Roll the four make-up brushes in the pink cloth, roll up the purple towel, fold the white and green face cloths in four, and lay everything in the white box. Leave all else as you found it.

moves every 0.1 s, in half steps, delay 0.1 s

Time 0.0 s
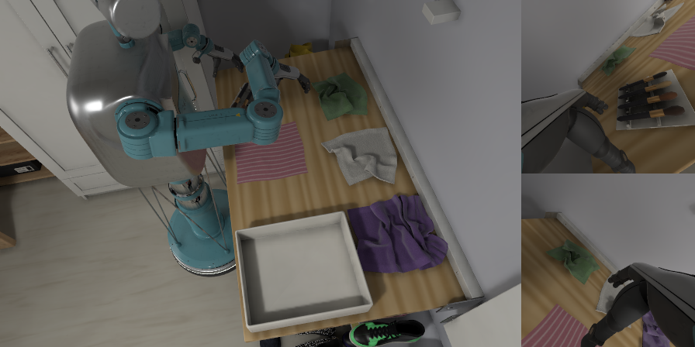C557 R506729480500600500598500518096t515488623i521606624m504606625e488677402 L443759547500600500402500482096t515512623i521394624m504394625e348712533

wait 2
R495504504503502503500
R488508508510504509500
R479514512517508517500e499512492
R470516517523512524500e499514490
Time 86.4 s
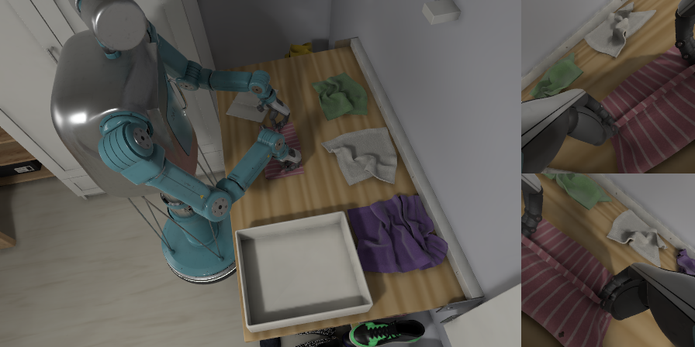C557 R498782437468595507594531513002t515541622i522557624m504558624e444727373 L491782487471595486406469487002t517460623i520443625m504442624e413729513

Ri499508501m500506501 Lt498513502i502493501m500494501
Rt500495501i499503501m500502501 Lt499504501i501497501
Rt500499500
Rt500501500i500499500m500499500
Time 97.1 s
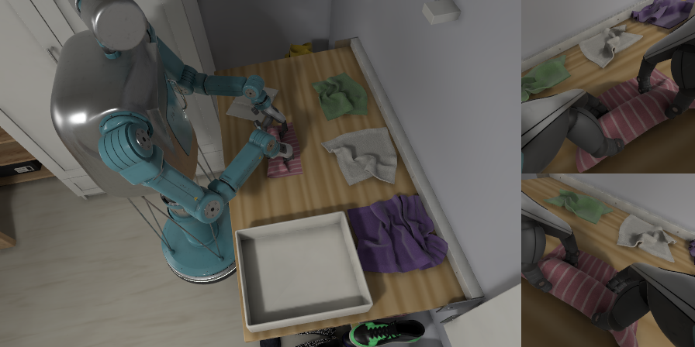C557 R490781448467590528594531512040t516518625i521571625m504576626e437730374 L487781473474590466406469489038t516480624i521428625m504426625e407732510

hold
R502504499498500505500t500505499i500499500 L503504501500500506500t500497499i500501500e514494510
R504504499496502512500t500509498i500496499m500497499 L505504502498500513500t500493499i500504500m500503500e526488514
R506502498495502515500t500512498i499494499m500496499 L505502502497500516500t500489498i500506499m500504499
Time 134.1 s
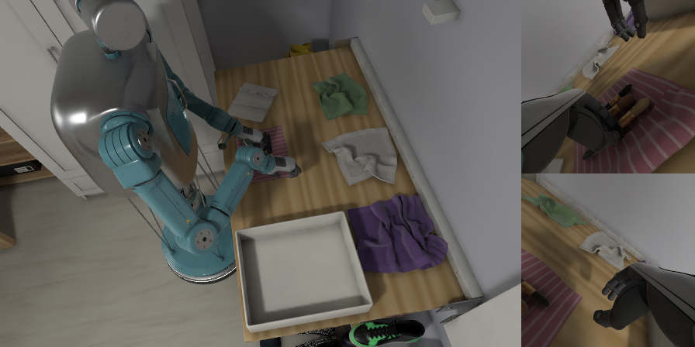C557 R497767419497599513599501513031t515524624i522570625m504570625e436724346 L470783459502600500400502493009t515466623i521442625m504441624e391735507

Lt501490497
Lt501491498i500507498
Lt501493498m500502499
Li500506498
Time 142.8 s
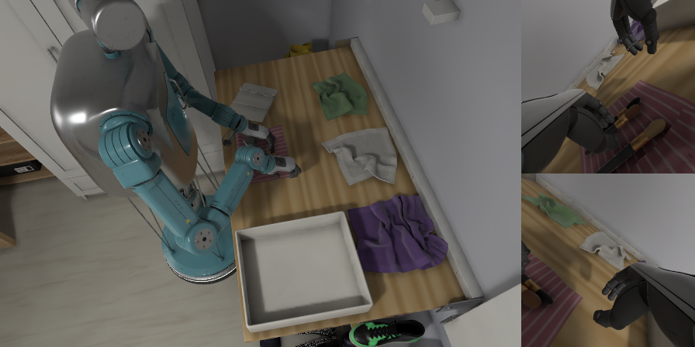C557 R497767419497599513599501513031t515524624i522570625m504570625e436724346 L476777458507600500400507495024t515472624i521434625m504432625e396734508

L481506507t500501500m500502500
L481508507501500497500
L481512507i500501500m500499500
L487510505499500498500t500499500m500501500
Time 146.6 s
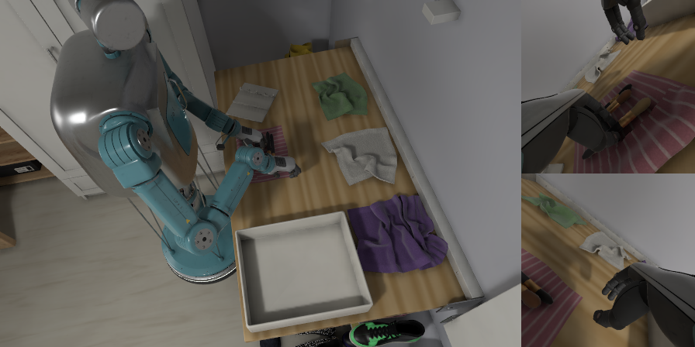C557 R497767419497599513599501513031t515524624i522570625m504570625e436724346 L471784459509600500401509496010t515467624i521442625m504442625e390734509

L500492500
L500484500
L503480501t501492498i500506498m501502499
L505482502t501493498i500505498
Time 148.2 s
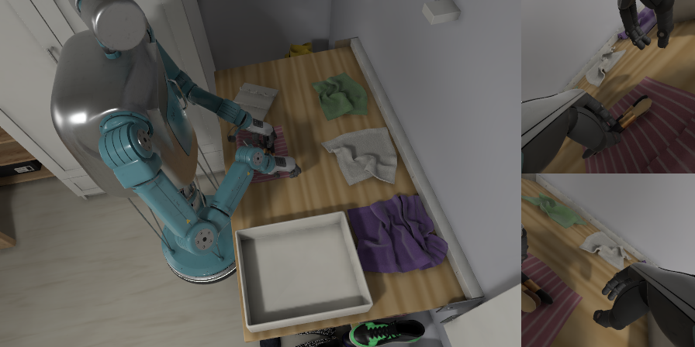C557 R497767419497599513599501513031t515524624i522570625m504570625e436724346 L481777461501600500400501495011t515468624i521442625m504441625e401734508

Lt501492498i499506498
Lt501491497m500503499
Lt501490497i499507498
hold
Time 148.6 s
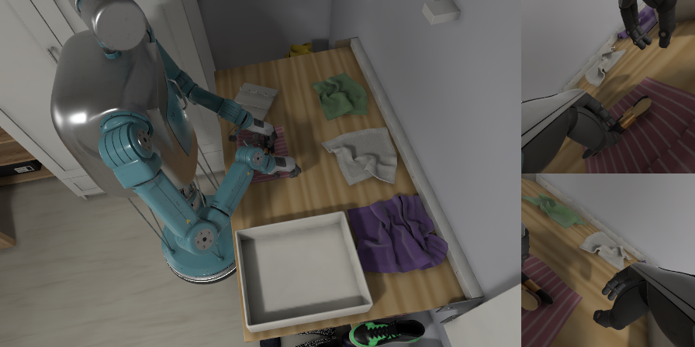C557 R497767419497599513599501513031t515524624i522570625m504570625e436724346 L481777461501600500400502495010t515467624i521442626m504442625e401734508

L504500501500498500500
L511502500500496500500
L518502502500494500500
L520504503500494500500t501492498
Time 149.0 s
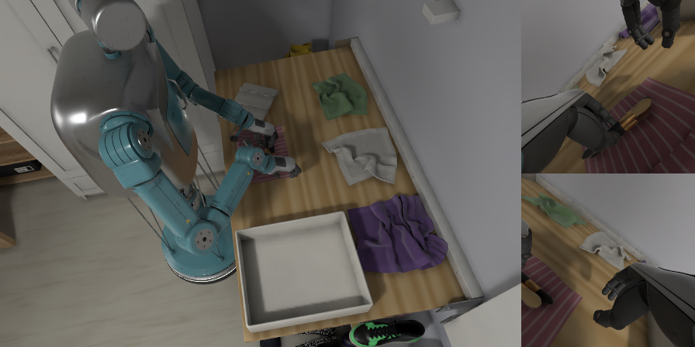C557 R497767419497599513599501513031t515524624i522570625m504570625e436724346 L483777461501600500400501492010t515467624i521442626m504442625e402734507

L516504503
L511504500500498500500
L508504499
L504506501i500506498m501502499
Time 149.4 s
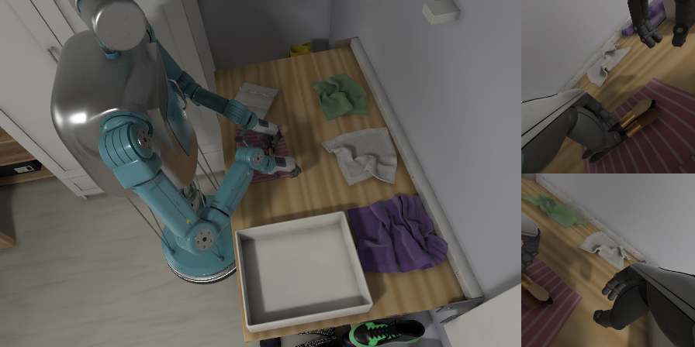C557 R497767419497599513599501513031t515524624i522570625m504570625e436724346 L485778461501600500401501490010t515468624i521443626m504442625e404733506

L503506501t500492498i500505498
L501506502t500493498
L502506499
L500506500t501492498
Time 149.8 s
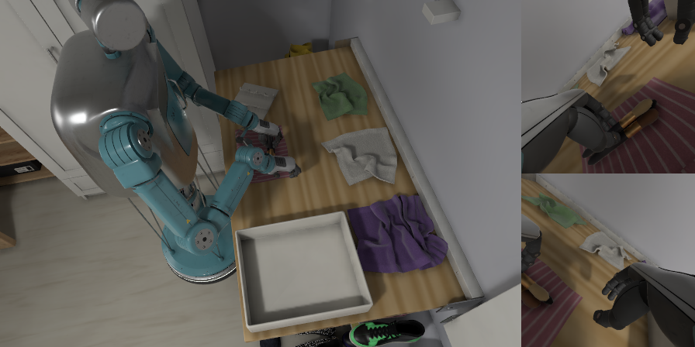C557 R497767419497599513599501513031t515524624i522570625m504570625e436724346 L486779461501600500401501490011t514468624i521443625m505442625e404733505

L500506500t501491498i500506498
hold
hold
hold
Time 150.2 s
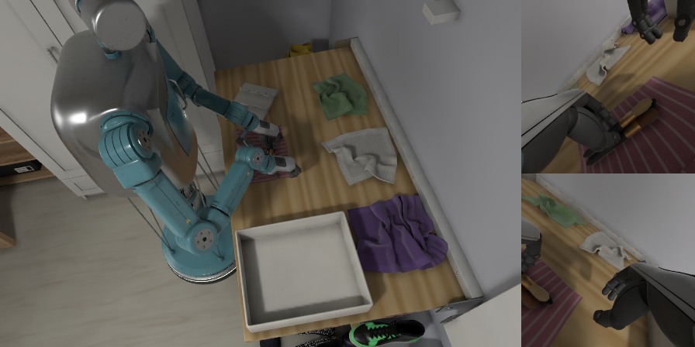C557 R497767419497599513599501513031t515524624i522570625m504570625e436724346 L486780461501600500401501490010t515468624i522443625m505442625e404733505

L500502500t501495499i500503499m500501500
Lt500500499i499500500m500501500
Lt500501500i500499500m500499500
Lt500502500i500498500m500498500
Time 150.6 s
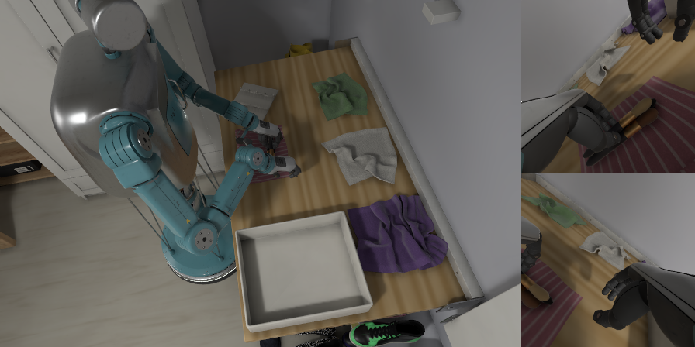C557 R497767419497599513599501513031t515524624i522570625m504570625e436724346 L486780461501600500401501490012t515469624i521442626m505441625e404733505

Lt500502500i500498500m500497500
Lt500503500i500497500m500497500
Lt500505500i500496500m500496500
Li500497500
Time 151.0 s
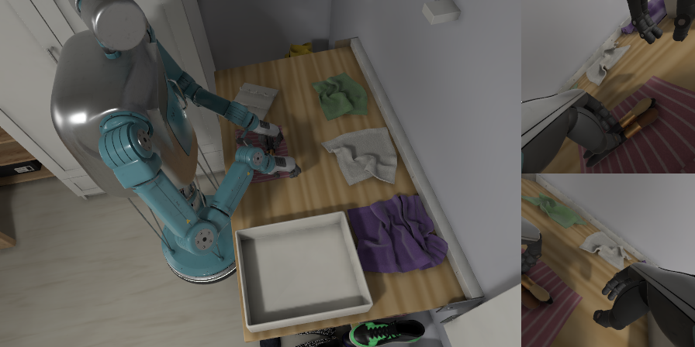C557 R497767419497599513599501513031t515524624i522570625m504570625e436724346 L486780461501600500401501490019t514472624i521439626m504438625e404733505

Lt500504500
hold
Lt500501500
Lt500499500
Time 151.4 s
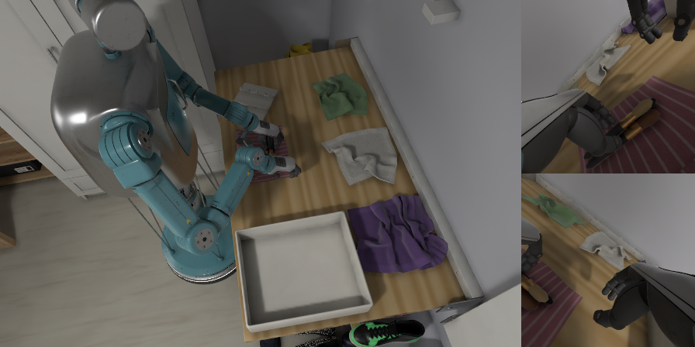C557 R497767419497599513599501513031t515524624i522570625m504570625e436724346 L486780461501600500401501490024t514475624i521437626m504436625e404733505

hold
Lt500498500
hold
hold
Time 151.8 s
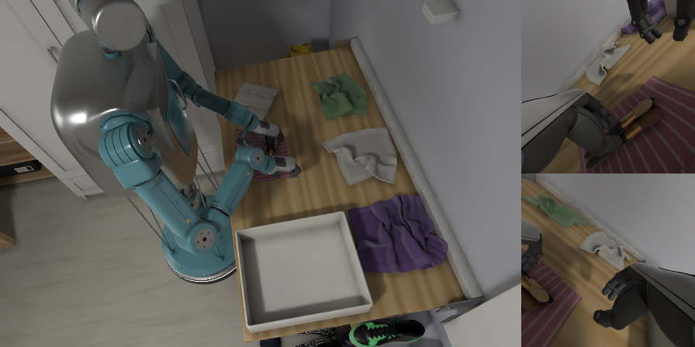C557 R497767419497599513599501513031t515524624i522570625m504570625e436724346 L486780461501600500401501490022t514474624i521437626m504436625e404733505

hold
hold
hold
L500496500t501500500i500497500m500499500
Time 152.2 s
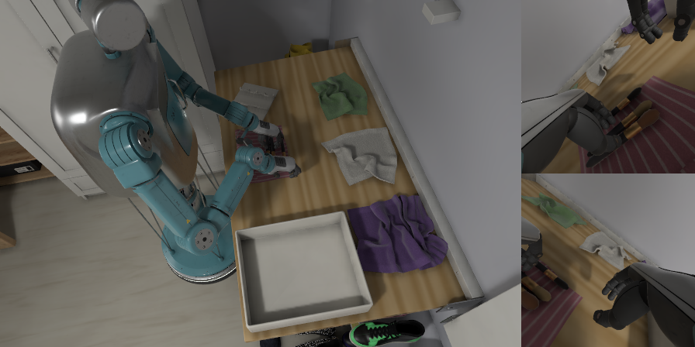C557 R497767419497599513599501513031t515524624i522570625m504570625e436724346 L486780461501600500401501490022t514473624i521437626m504436625e404733505

L500490500t501501500m500498500
L500484500t501500500
L500482500i500498500m500498500
L502480499
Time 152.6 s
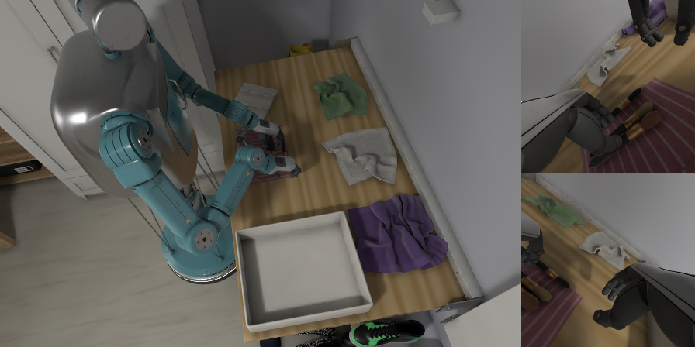C557 R497767419497599513599501513031t515524624i522570625m504570625e436724346 L486777461501600500401501490025t515474624i521434626m504434625e404733506

L501482502
L502484506
L502486512499500498500t500501500i500499500m500499500
L507488525497500499500
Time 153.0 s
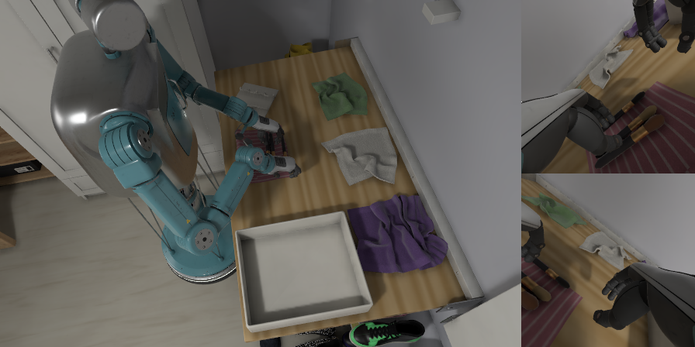C557 R497767419497599513599501513031t515524624i522570625m504570625e436724346 L486774463502600500401502490026t515474624i521433626m504433625e404733507

L508488540495500498500e498492537
L513488553495500498500
L513490559495500498500
L512492557493500498500
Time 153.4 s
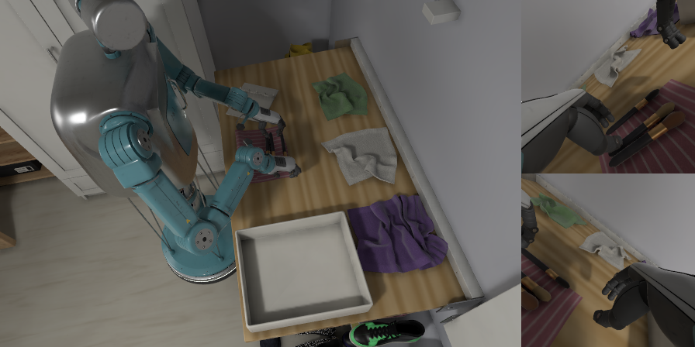C557 R497767419497599513599501513031t515524624i522570625m504570625e436724346 L489771472503600497401503490027t515474624i521432626m504432625e403731515

L511494554493500498500
L509498548
L507502542497500499500
L508506540496500499500
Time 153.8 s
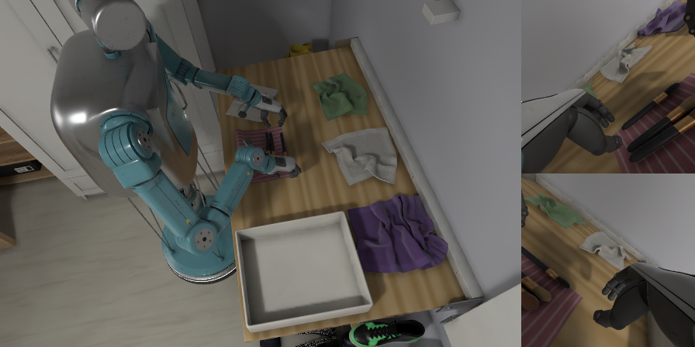C557 R497767419497599513599501513031t515524624i522570625m504570625e436724346 L491771483505600493401504490027t515474624i521432626m504432625e402729522

L505508537
L504510535497500499500
L503514531
L502514525498500501500
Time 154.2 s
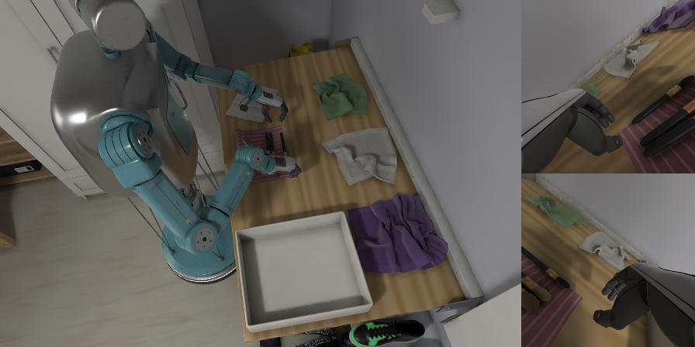C557 R497767419497599513599501513031t515524624i522570625m504570625e436724346 L491773490505599491401504490027t515474624i521432626m504432625e400728527

L504510518
L503506509
hold
hold
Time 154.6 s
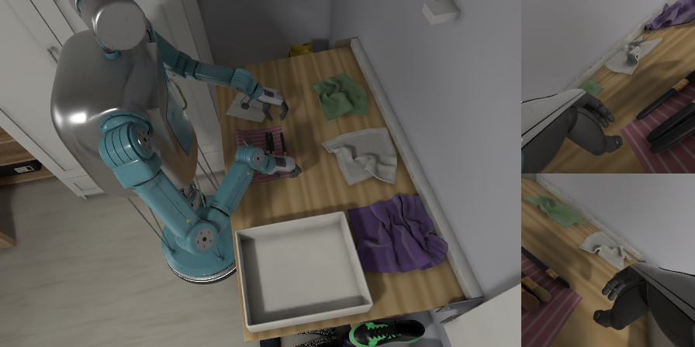C557 R497767419497599513599501513031t515524624i522570625m504570625e436724346 L492774492505599490401504490027t515474624i521432626m504432625e400727528

L503500490499500504500t500501500i500499500m500499500
L510500480501502508500t500503500i500497500m500497500
L516500467501502515500
L517500460502500518500
L518498455503502520500t500502500i500498500m500498500
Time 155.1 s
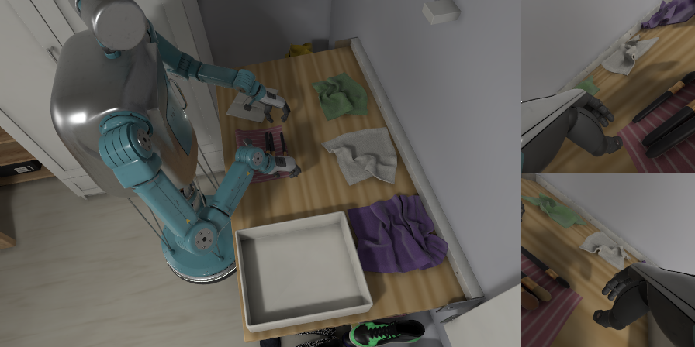C557 R497767419497599513599501513031t515524624i522570625m504570625e436724346 L494774487497600491401496491032t515477624i521429626m504429625e407727523

L516498456503502520500t500503500i500498500m500498500
L515498459502502518500m500498500
L513500459504500516500i500498500m500498500
L512500462504500516500t500502500m500498500
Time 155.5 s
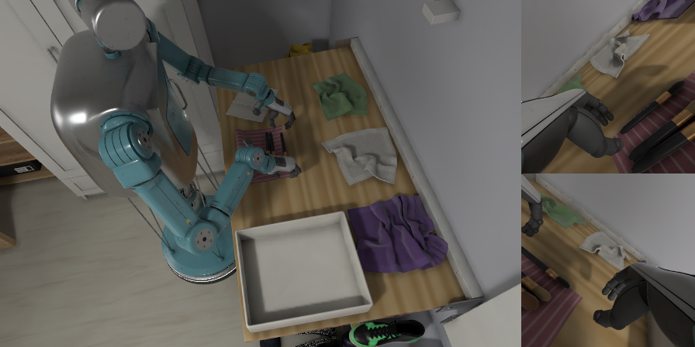C557 R497767419497599513599501513031t515524624i522570625m504570625e436724346 L497774478483598493402483492037t515479624i521427626m504427625e418726515

L510500462504500516500t500502500i500498500m500498500
L508502463501502515500
L505504462501502515500t500502500i500498500m500498500
L503508461503500514500
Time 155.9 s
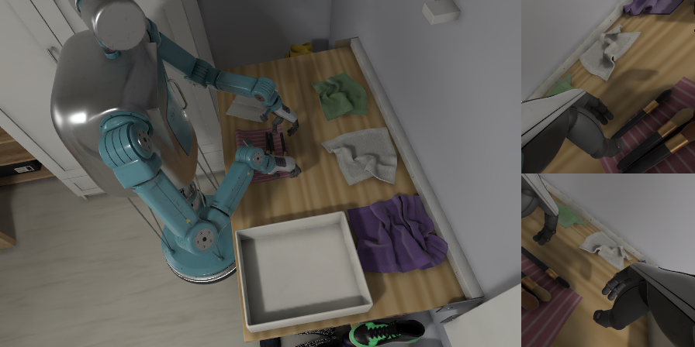C557 R497767419497599513599501513031t515524624i522570625m504570625e436724346 L498775471472596495404472492040t515481624i522425626m504425625e426724507

L501512461503500514500t500502500i500498500m500498500
L497514469501502510500
L496514478502502506500
L496516489501500504500e506496494
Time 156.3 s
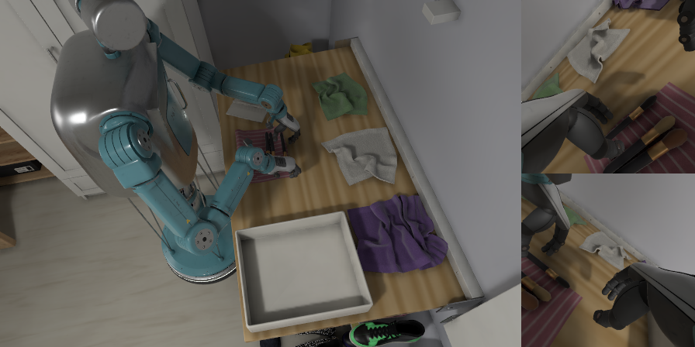C557 R497767419497599513599501513031t515524624i522570625m504570625e436724346 L497777463464593497407463492044t515483624i522423626m504423625e430723501

L495516498
L496512499
L496510499
hold
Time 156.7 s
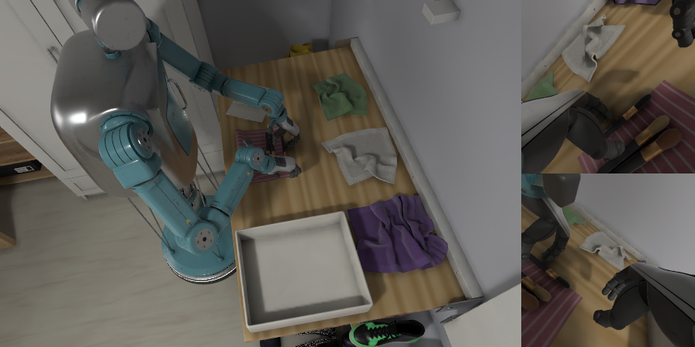C557 R497767419497599513599501513031t515524624i522570625m504570625e436724346 L497780462463593497408463492045t515483624i522423626m504423625e430723500

hold
hold
L498500501
L496500499
L493500498
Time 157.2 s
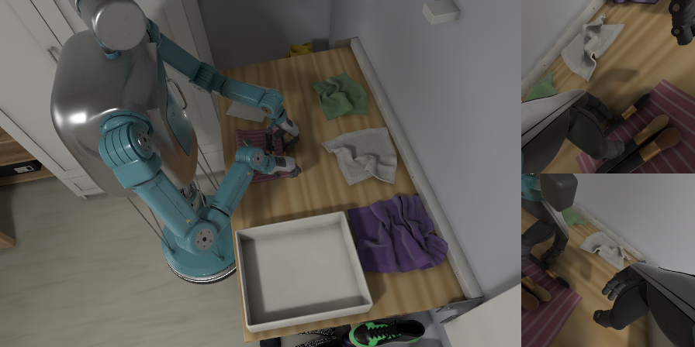C557 R497767419497599513599501513031t515524624i522570625m504570625e436724346 L496780462463593497408463492045t515483624i522423626m504423625e429723501

L491500499
L489500500
L489500498
L489500498
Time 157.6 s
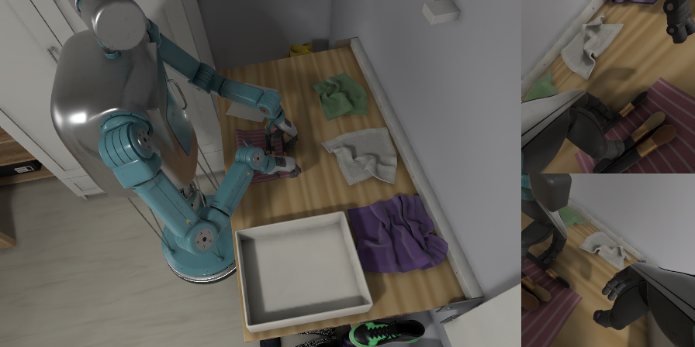C557 R497767419497599513599501513031t515524624i522570625m504570625e436724346 L494780462463593497408463492045t515483624i522423626m504423625e428724501

L489500498
L489500498
L489500498
L489500498
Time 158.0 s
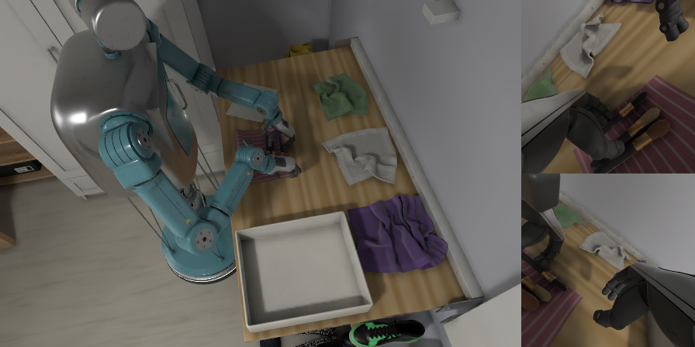C557 R497767419497599513599501513031t515524624i522570625m504570625e436724346 L492780462463593497408463492045t515483624i522423626m504423625e426725502

L489502498
L489502498
L489500500
L489500500
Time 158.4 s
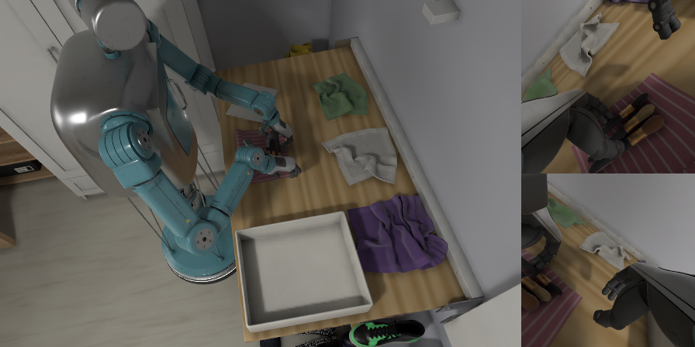C557 R497767419497599513599501513031t515524624i522570625m504570625e436724346 L490780461463593497408463492045t515483624i522423626m504423625e424726502

L489500500
L490500497
hold
L497500499
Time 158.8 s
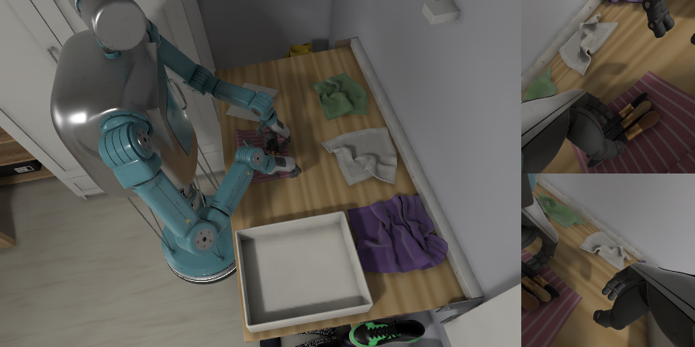C557 R497767419497599513599501513031t515524624i522570625m504570625e436724346 L488780461463593497408463492045t515483624i522423626m504423625e423727503

hold
hold
hold
hold
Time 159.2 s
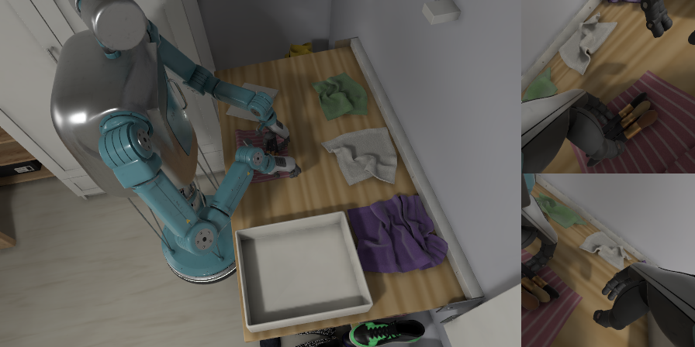C557 R497767419497599513599501513031t515524624i522570625m504570625e436724346 L487780461463593497408463492045t515483624i522423626m504423625e423727503

hold
R501502504 L500494500499500498500m500501500
R501504508 L502488499500500494500t501499500i500501500
R502506512 L503482501501500491500t501495500i499504500m500502500
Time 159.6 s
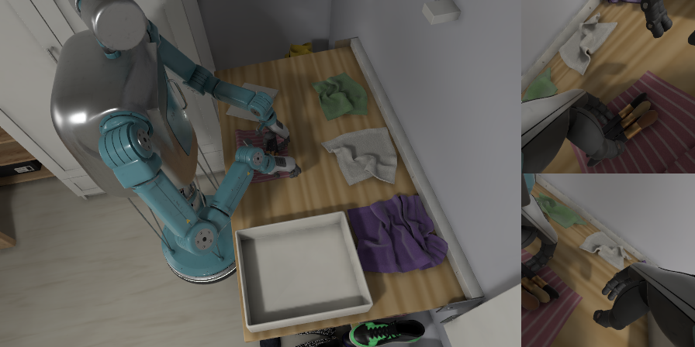C557 R497768420497599513599501513031t515524624i522570625m504570625e436724347 L487779461464593496407464492044t515483624i522423626m504423625e422727503

R504508516 L505480502502500487500t500498500i500503500m500502500
R502510518 L508482504501500485500t500497500i500503500
R500510519 L509486507501500485500t500493499i500505499m500504499
R500510519499502498500 L509488518500500483500t500499500i500502500m500501500
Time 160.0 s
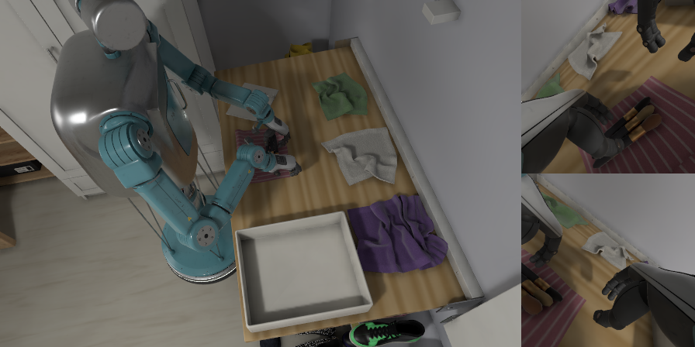C557 R498769423497599513599501513031t515524624i522570625m504570625e437726351 L489776461473596497404473492038t515480624i521427626m504425625e420728505

R500510519499504498500 L510490533497500480500t500496499i500505499m500502499
R499510522499504498500 L511492547494500479500t500501500i500500501m500501500
R499508522499504498500 L509494554494500479500t500499500i500501500
R499510522499504498500 L508494557495500480500t500495499i500504499m500502500
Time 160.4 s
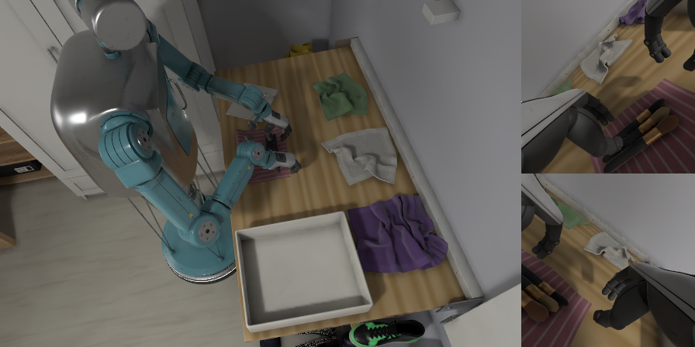C557 R498771427499599513599500511031t515524624i522570625m504570625e436728355 L492774469487599495401486492032t515476624i521430626m504428625e414728514

R499510520499504498500 L505496556496498482500t500499501i500501500m500503501
R499512520499502496500 L504500547495498487500t500499500i500503499m500501500
R498512518m500501500 L502504540497498491500t500502501i500499500m500501500e479494535
R500514517499500498500t500504499i499498499m500499500 L499508534497500492500t500499500i500501500
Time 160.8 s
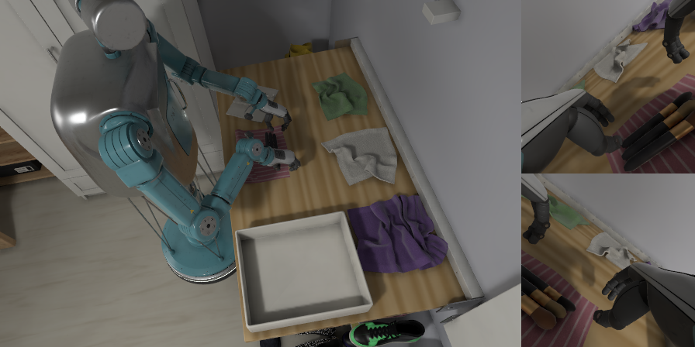C557 R498774431501599512600498509031t515524624i522570625m504570625e436729360 L493773479498600492400498491028t515474624i521433625m504430625e408728522

R502514516497500499500t500501500i500499500 L498512535497500492500t500495499i500503500m500502500
R500514517t500503500i500499500m500499500 L497516533497500492500t500499500i500499500m499500500
R499514515499500498500t500499501 L498518530t500496500i500502500m500502500
R500512513t500502500i500499500 L497516522499500496500t500503501i500497501m500501501
